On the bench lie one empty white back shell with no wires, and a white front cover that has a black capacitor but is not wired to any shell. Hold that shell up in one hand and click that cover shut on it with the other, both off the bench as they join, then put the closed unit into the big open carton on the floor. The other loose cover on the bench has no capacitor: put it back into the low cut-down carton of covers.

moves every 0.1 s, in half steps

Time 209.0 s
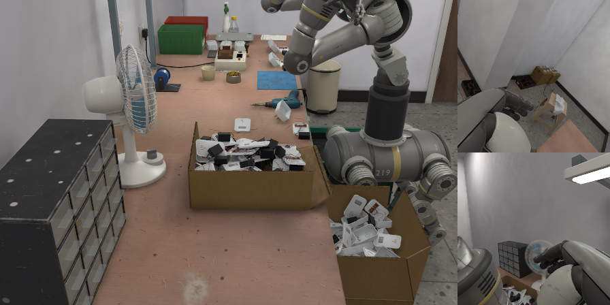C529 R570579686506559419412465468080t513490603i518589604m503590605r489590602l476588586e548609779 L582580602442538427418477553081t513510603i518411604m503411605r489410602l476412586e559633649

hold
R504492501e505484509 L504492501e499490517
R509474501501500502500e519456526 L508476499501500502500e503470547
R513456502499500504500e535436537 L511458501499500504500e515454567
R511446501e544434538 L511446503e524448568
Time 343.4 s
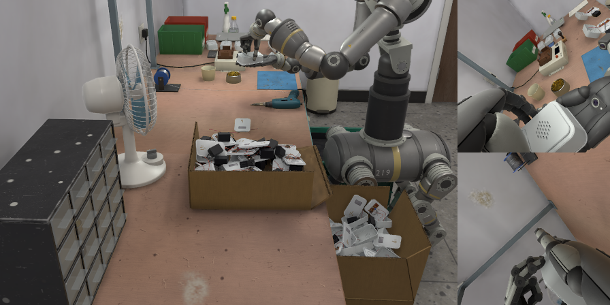C529 R525640719449417477419555478025t547587562i522621581m503629586r485622582l467603571e641666754 L522647713490599509542512410048t512492605i520432605m506432605r492464547l481465543e590635641

L500504500
L500504500
L500504500
L500504500
Rr500500499
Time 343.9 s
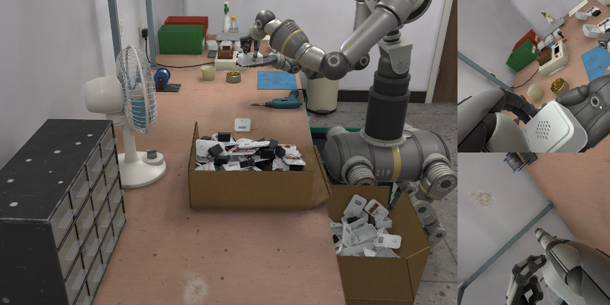C529 R525641719449417477419555478025t547587562i522621581m503629585r485622582l467604571e641666754 L522648713490599509542512410048t512492605i520432605m506432605r492464547l481465543e590635641

L500504500
Rr500499500
Rr500500501
hold
Rl500499502 L502502499
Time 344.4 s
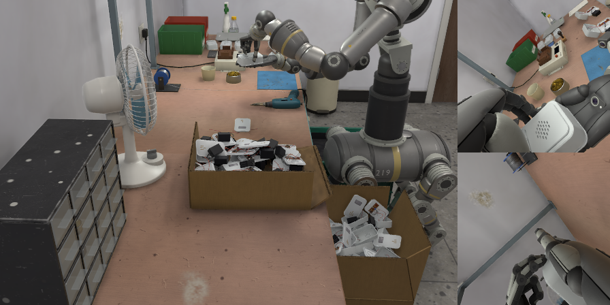C529 R525641719449417477419555478025t547587562i522621581m503629585r485623581l467604571e641666754 L522648713490599509542512410048t512492605i520432605m506432605r492464547l481465543e590635641

Rr500499500 Lt502475496
Rr500499501 L502504499
Rr500499501 L504504499
Rr500499500 L504504499500500500500
L502504499
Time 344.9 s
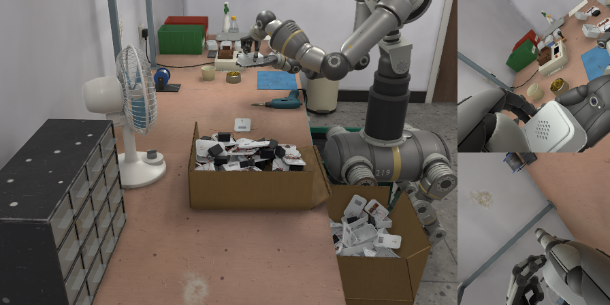C529 R525641719449417477420555478025t547587562i522621581m503629585r485622582l466604571e641666754 L523648713490599509542512410049t512493605i520431605m506431605r492464547l481465543e590636641

hold
Rr500499501
Rl500498501
hold
Rr500500501l500499500
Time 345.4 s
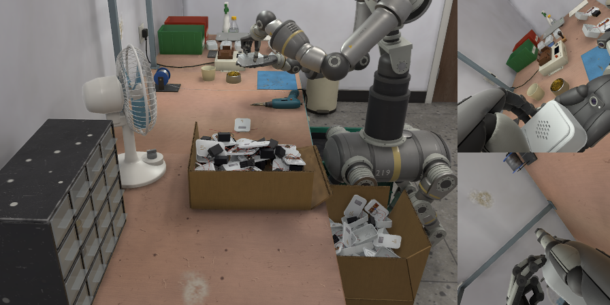C529 R525641719449417477420555478025t547587562i522621581m503629585r485621581l466603571e641666754 L523648713490599509542512410050t513493605i520431605m506431605r492464547l481465543e591636641

Rl500498502 L500508500t503464491i498518497m499519494
Rl500499500 L500512500t504461489i498520496m499521493
Rl500499501 L500512500t504460489
L498512501
Rl501497503 L500512500m500520494
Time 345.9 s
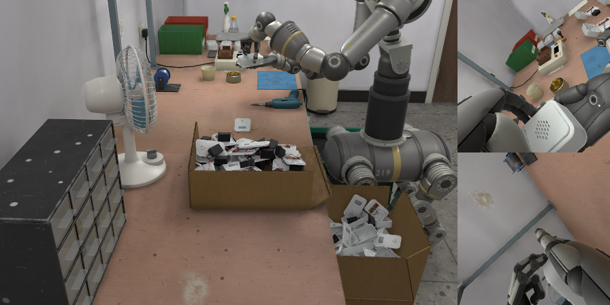C529 R525641719449417477420555478025t547587562i522621581m503630584r485623580l466605569e641666754 L522650713490599509542512410049t513493605i519431605m505431605r492464547l481465543e591636641

Rl501497504 L500514500
Rr501498503 L500514500
Rm501499502 L500514500
Rm501498502r501498503 L500516500
Rl501497505
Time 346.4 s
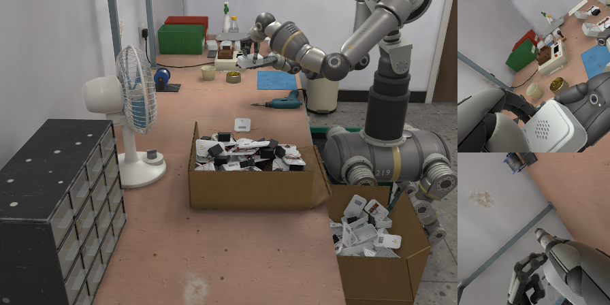C529 R525642719449417476420555479026t547587562i522621581m504630584r485624580l466605569e641666754 L522650713490599509542513410049t513493605i519431605m506431605r492464547l481465543e591636641

Rm500499501r500497503l501496505
Rm500497503l501495506
hold
Rm499497504r500496504l501494507
hold
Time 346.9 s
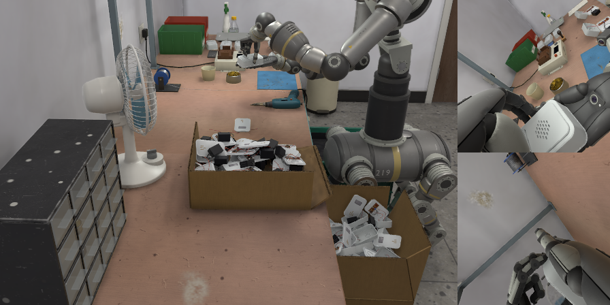C529 R525642719449417476419555479025t547587562i522621581m504630585r485623581l467605570e641666754 L522650713490599509542513410049t513493605i519431605m506431605r492464547l481465543e591636641

Rm499497504r500496505l501493507 L500518500t503458487i499521496m499521493
L500524500
Rm500498502l501494507 L500528500
Rr500496504l501493507 L500528500
L500526500
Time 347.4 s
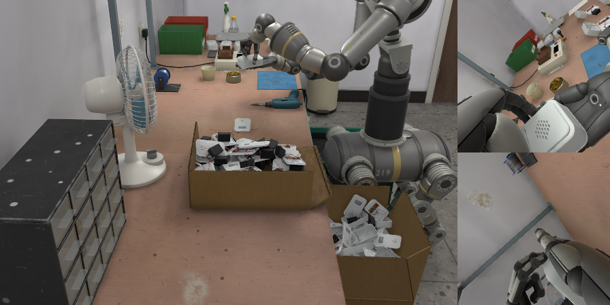C529 R525642719449417476420556480025t547587562i522621581m504630585r485623581l467604570e641666754 L522651714490599509542513410049t513494604i520432605m506432605r492464547l481465543e591636641

Rm499497503l500492508 L502528499
L499530498
Rm499496504r500495505 L499530498
Rr500495506l501492509
Ri500499500l501491509 L501530497
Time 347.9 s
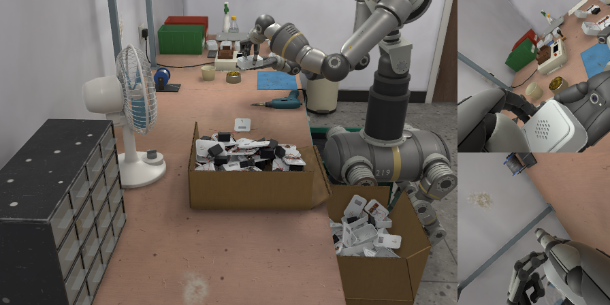C529 R525643719449418476420556480025t547587562i522621581m504630584r485623580l466605570e641666755 L522652714490599509542513410049t514494604i520432605m506432604r492464547l481465543e591637642

Ri500501499r500494506l501491510
Ri500499500m499496505r500494506 L499530498
Ri500500499m499496505r500494506l501491509 L499530498
hold
Rr500494507 L501530497
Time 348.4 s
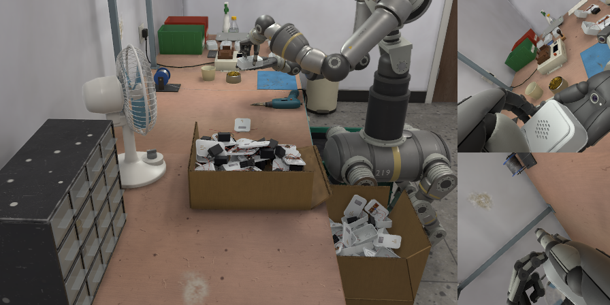C529 R525643719449418475420556480025t547587562i522620581m503630585r485623581l466604570e641666755 L522652714489599509542513410049t514494604i520432605m506432604r492464547l481465543e591637642

hold
Rr500493507l501490510
Rm500495505r500493507
Rr500493507
Rm500495505l501490510 L499532498
Rr500493507l501489510 L499536498
L499538498
Rr500493508 L499540498
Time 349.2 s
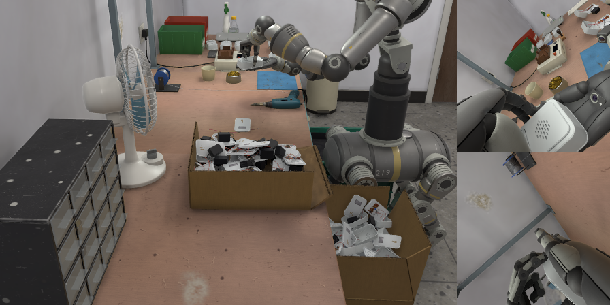C529 R525644720448418475420557481025t547587562i522621581m503629585r485622581l466604570e642666755 L522653714489599509542513410049t514494604i520432605m506432604r492464547l481465543e591637642

L499540498
Rr500492508l501488511 L499540498
hold
Rm500494506 L501540497
L499542498
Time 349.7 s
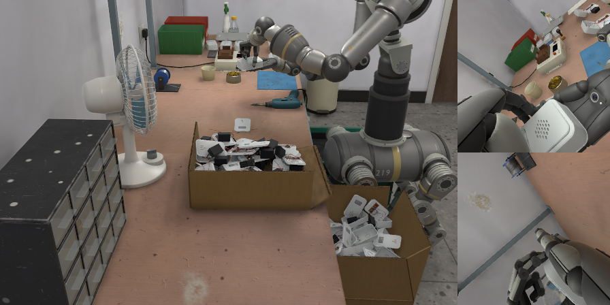C529 R525645720448418475420557481025t547587562i522621581m503629585r485622581l466604570e642666755 L522654714489599509542513410049t514494604i520432605m506432604r492464547l481465543e592637642

R501468496490498503500r501492509l502487512 L499542498
Rm501494507r501491509
R500464494 L501542497
Rr501492509l502486513
Rr501491509
hold
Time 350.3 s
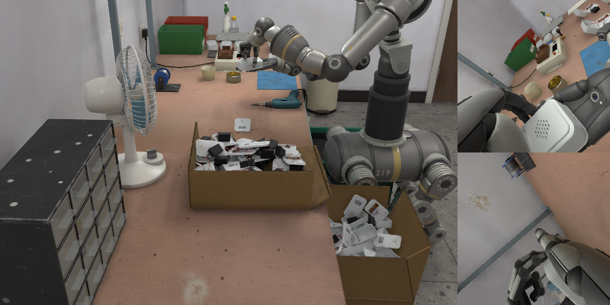C529 R525645720448419474420557481025t547587562i522621581m504630585r485623581l466604570e642666755 L522654714489599509542513410049t514494604i520432605m506432604r492464547l481465543e592638642

Rr500492508l501485513
Rm500493507r500490509
L499506498500500500500
Rm500493508r501490510l502484513 L501520496499500498500
Rr501491509 L501534496
R501476496m500495505r501491508 L503528495
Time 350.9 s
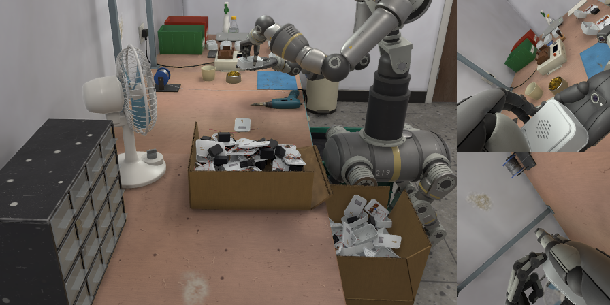C529 R525644720448418475420557481024t547587562i522621581m504628588r485620583l466602572e642666755 L522653714489599509541513410049t515495604i520432605m506433604r492464547l481465543e591637642

Rr501493507 L503514495
Rm501495504l501487511 L503506495
L502504493
Rm501497502l501489509 L501504496
Rr501497503l502489509 L501506496
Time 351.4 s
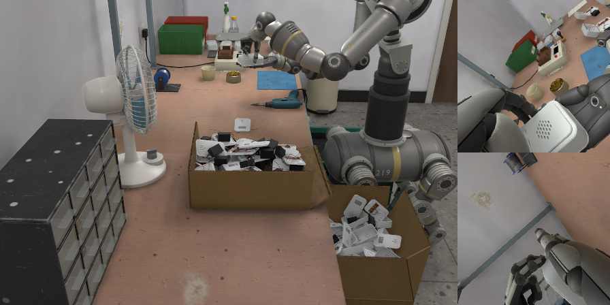C529 R525642719449418476420556479022t547587562i522621581m504624591r485617587l466600575e641666755 L523649714489599509541513410049t514494604i520432605m505433604r492464547l481465543e590636641

Rm500499501r501498502
Rm500501500r500499501l502490508
Rm500501499r500499500
Rm500504497r501500500l502491507
Rm500504496r501500499l502492507 L501510497
Rr501501499l502492507 L501504497
